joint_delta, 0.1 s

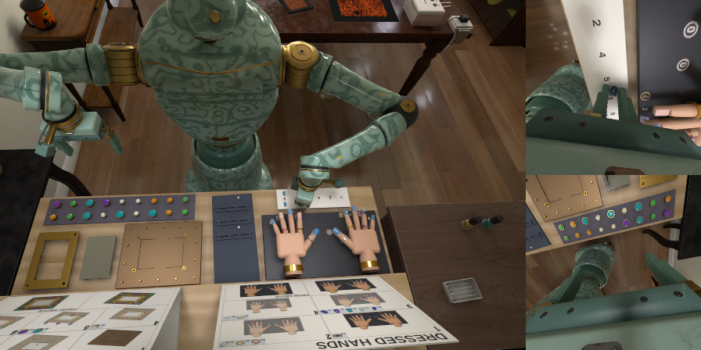R joints 137 72 -90 131 -110 134 -167, 358 -294 1032, -2 1 -100, 1 -100 -1, 110. L joints 97 65 -96 130 109 -99 -14, 408 265 803, 0 1 -100, 94 -34 0, 17. Torso joints 204. Base. Camera 784 75 1682, -47 7 -88, 5 100 5

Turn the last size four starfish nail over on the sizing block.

L504500501500505497501500 B500500500
